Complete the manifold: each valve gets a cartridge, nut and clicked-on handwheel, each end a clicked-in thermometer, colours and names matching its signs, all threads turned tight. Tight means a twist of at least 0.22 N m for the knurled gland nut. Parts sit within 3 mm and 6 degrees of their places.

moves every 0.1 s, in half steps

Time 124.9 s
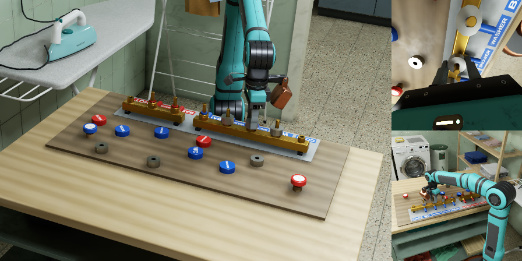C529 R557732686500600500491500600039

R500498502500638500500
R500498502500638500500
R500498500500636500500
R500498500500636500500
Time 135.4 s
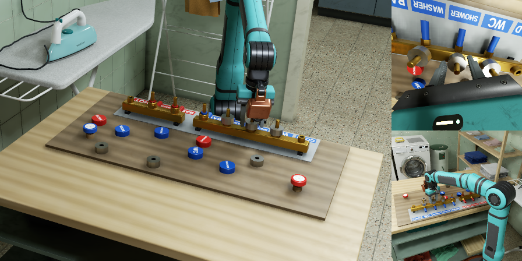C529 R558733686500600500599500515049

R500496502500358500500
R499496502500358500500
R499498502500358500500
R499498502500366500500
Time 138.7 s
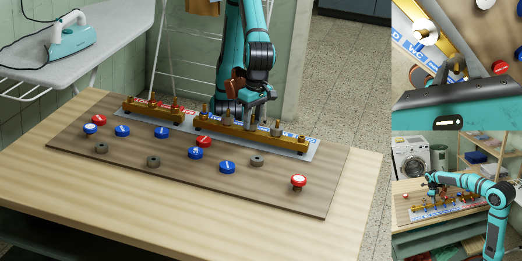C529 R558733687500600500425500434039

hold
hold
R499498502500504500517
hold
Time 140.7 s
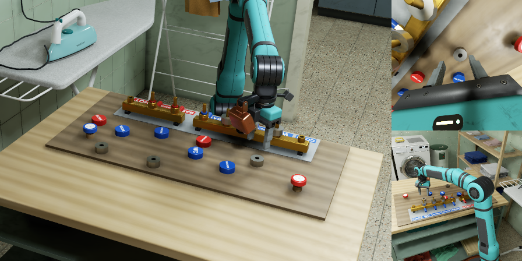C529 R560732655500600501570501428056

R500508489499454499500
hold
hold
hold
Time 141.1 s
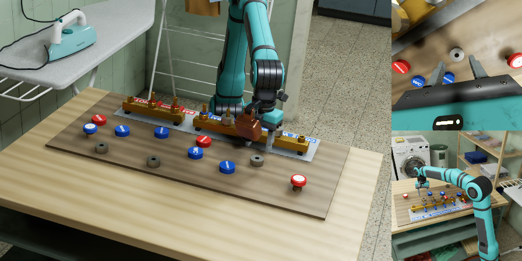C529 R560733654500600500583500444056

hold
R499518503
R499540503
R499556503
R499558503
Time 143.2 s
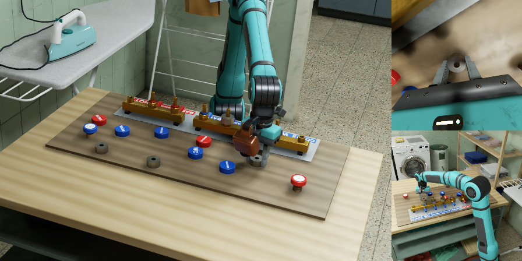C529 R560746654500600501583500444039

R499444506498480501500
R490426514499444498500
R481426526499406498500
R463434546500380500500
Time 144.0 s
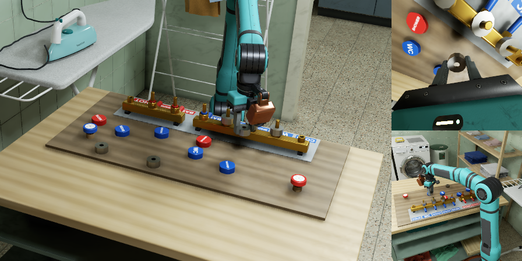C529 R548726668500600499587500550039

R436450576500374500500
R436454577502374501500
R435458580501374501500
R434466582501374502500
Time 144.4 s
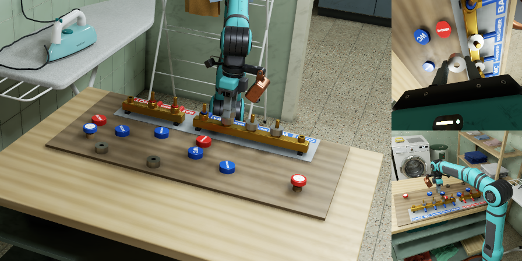C529 R537719681500600500530500595039

R434478582500376500500
R433490580500378500500
R438496576500378500500
R443498570500378502500
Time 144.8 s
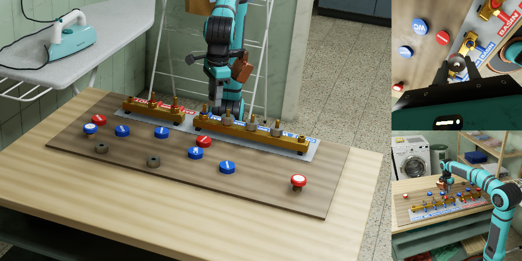C529 R526717694501600499459501591039

R454498558501376503500
R464498544501374503500
R478500526502402501500
R489500515500442500500
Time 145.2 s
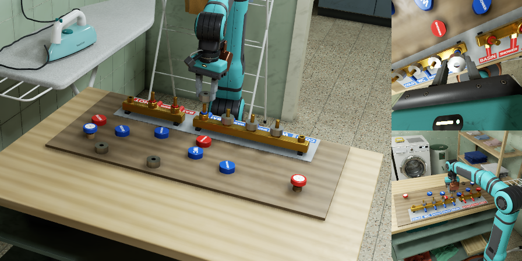C529 R520717701500600500412500547039

hold
hold
hold
hold
R501508502
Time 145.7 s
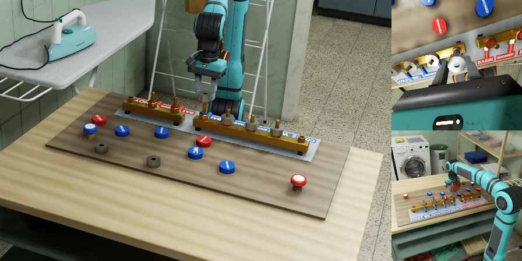C529 R520718701500600500409500542039

R501518502
R501524502
R501522502
R501528502
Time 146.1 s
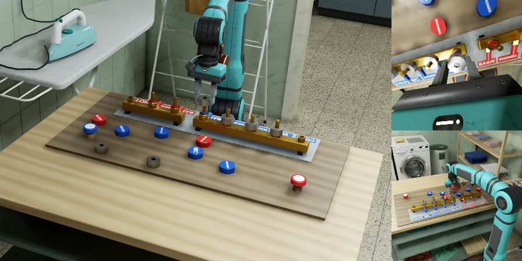C529 R520722701500600500409500542039

R501536502
R499540503
R499538503
R499532503
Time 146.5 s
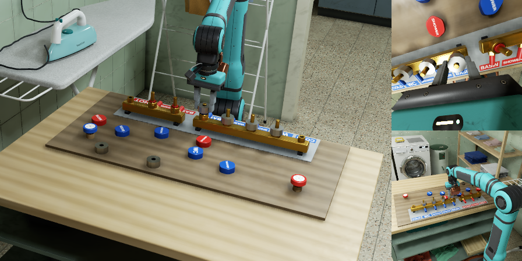C529 R520729701500600500409500542039

R501526502500506500500
R501516502500546500500
R501508502500590500500
R500500500500624500500
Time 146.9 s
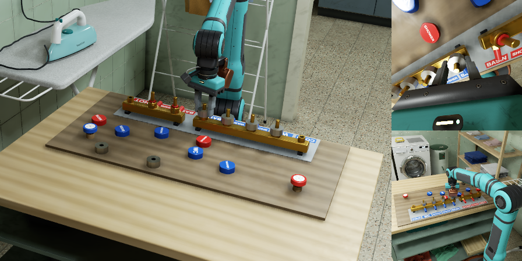C529 R520731701500600500426500568039

R500500500500638500500
R500500500500642500500
R500500500500642500500
R500500500500642500500
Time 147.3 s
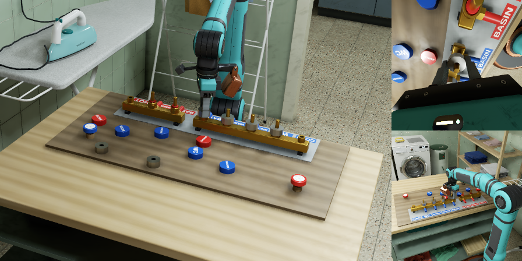C529 R520732701500600500500500600039

R500500500500642500500
R500500500500644500500
R498500501500644500500
R498500501500642500500
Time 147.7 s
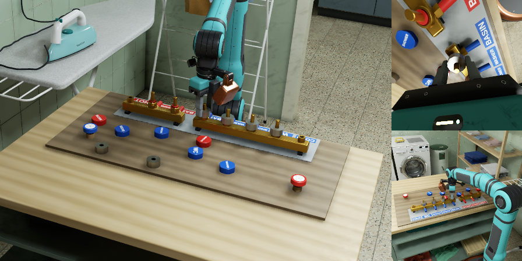C529 R520732701500600500567500574039

R499500501500642500500
R499500502500642500500
R499500502500642500500
R498500500500642500500
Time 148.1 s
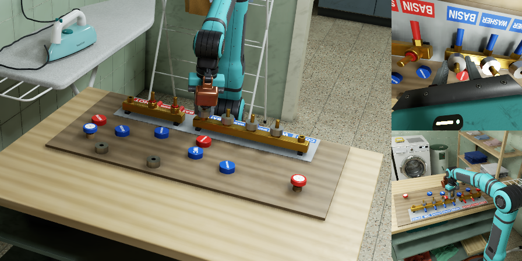C529 R520732701500600500599500490039

R498498500500644500500
R498498500500644500500
R498498501500642500500
R498498501500642500500
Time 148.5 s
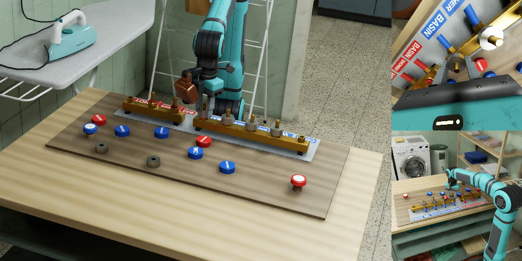C529 R520732701500600500567500425039

R499498501500642500500
R499498502500644500500
R499498502500642500500
R500498502500642500500
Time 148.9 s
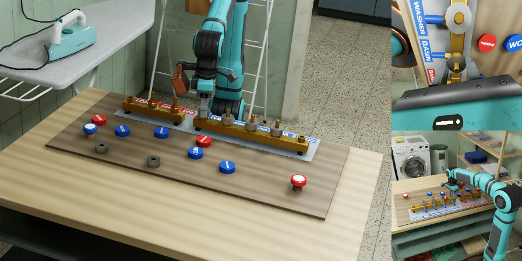C529 R520732701500600500479500402039

R500498502500642500500
R499498503500642500500
R499498503500642500500
R499498501500642500500
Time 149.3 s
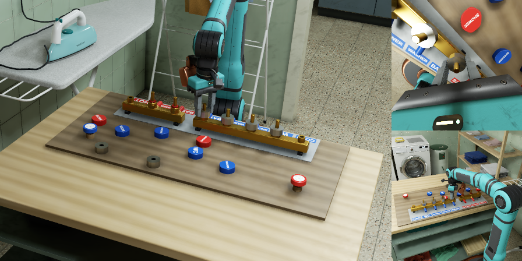C529 R520732701500600500413500450039

R499498502500636500500
R499498502500596500500
hold
R500498502500516500500
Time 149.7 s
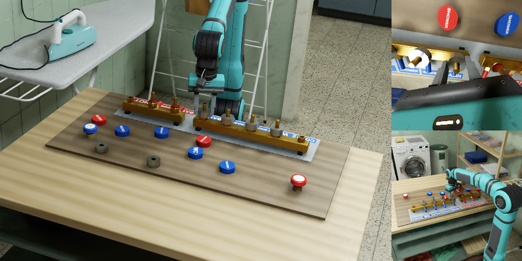C529 R520732701500600500400500500039

hold
hold
hold
R500498502500500500510
hold
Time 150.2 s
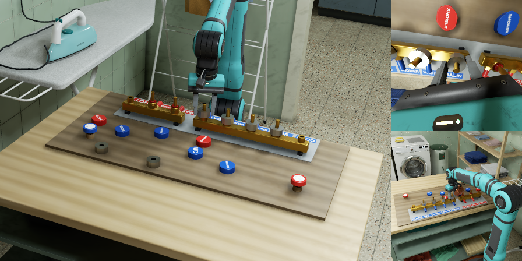C529 R520732701500600500400500501043

hold
hold
R500498502500476500500
R500498500500434500500
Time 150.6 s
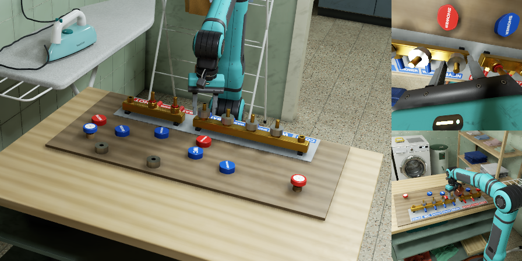C529 R520732701500600500400500494049

R500498500500394500500
R500496500500372500500
R499496502500366500500
R501498503499364502500
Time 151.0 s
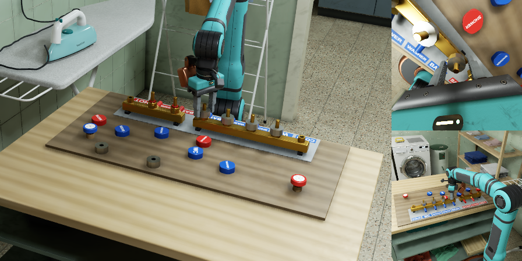C529 R520732701500600501429501429049

R500498503499364502500
R500498503498362501500
R499498503500364500500
R501498502500364500500
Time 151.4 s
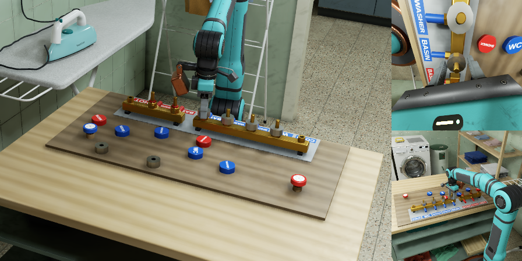C529 R520732701500600500502500400049

R500498502500364500500
R500498502500364500500
R499498502500364500500
R501498503500364500500
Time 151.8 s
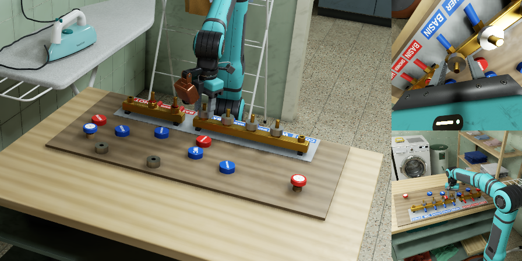C529 R520732701500600500574501432049

R500496503499364499500
R500496503499364498500
R499498503500364500500
R500498502500364500500
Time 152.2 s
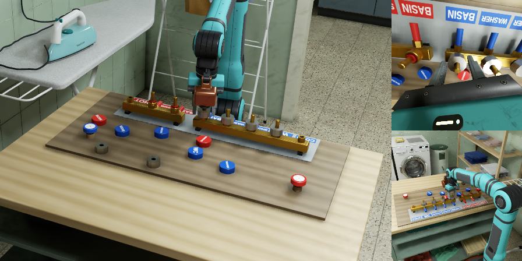C529 R520732701500600500600500506049

R500498502500362500500
R500498502500362500500
R499498502500364500500
R502498501500364500500
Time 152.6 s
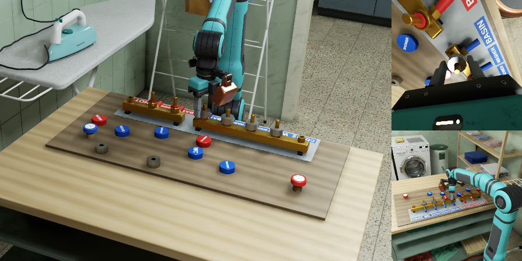C529 R520732701500600500564500577049

R501496501500364500500
R501496502500364500500
R499498503500364500500
R498498502500364500500
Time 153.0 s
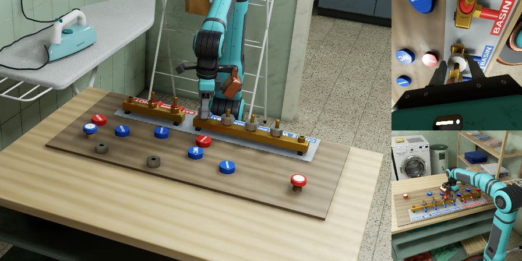C529 R520732701500600499489500599049

R500498502500388500500
R500498502500430500500
hold
hold
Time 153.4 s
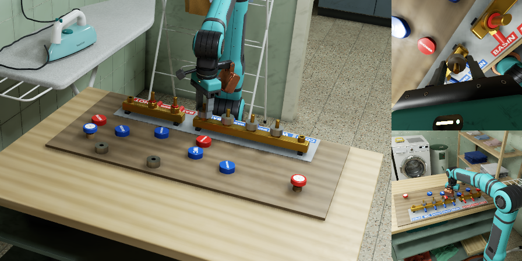C529 R520732701500600499451501587049

R502498501500500500460
R502496501500500500460
R501496503500500500460
R501496503500500500490
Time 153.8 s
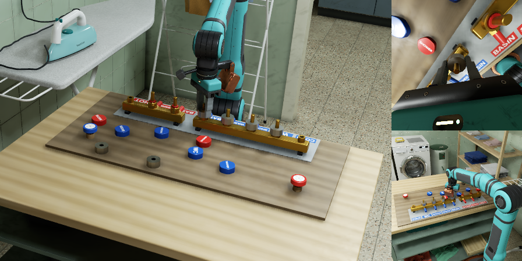C529 R520732701500600500451500587039

R501498503500524500490
R501498503500568500490
R501498503500608500500
R501498503500628500500
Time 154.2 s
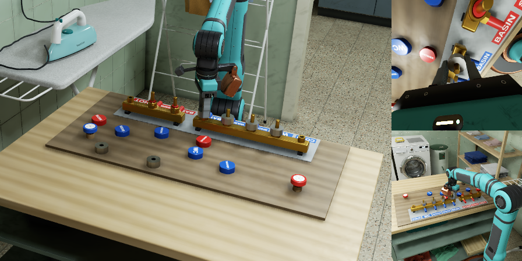C529 R520732701500600500480500598039

R502498502500634500500
R500498502500636500500
R500498502500636500500
R500498500500636500500
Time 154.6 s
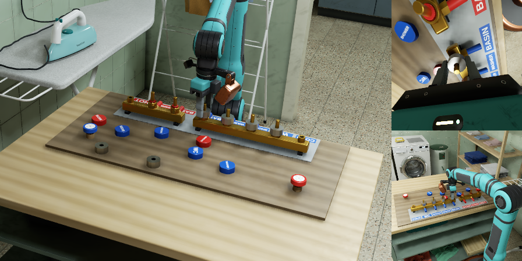C529 R520732701500600500564500577039

R500498500500636500500
R500498500500636500500
R500498500498636499500
R500498500498636499500
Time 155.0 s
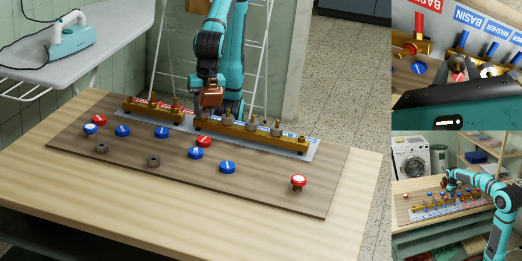C529 R520732701500600500600500508039

R500498500500638500500
R500498500500638500500
R500498500498636500500
R498498501498636501500
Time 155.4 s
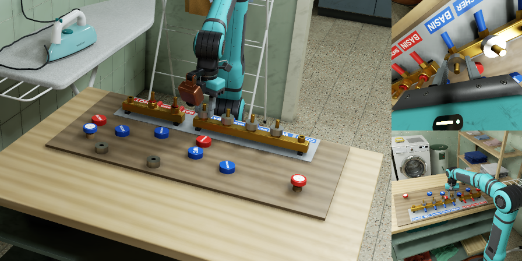C529 R520732701500600500581500441039

R497498500500636500500
R497498500499636499500
R497498501498636499500
R497498501500636500500
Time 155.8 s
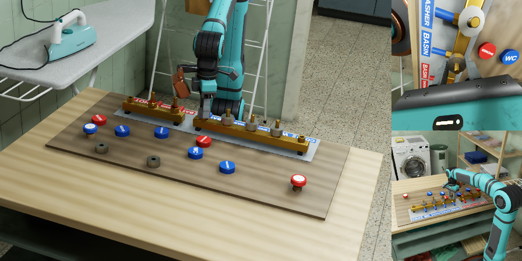C529 R521732701500600500504500400039

R498498500500638500500
R498498500498638500500
R498498501498638501500
R498498501500636500500
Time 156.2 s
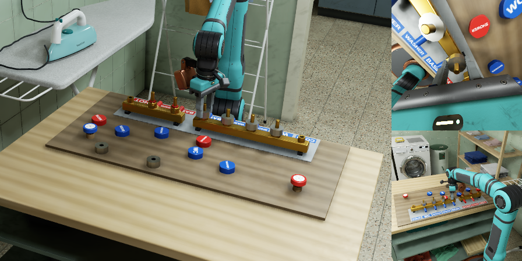C529 R521732701500600500430500429039

R497498502500636500500
R497498503500636500500
R498498504500612500500
R499498502499570502500
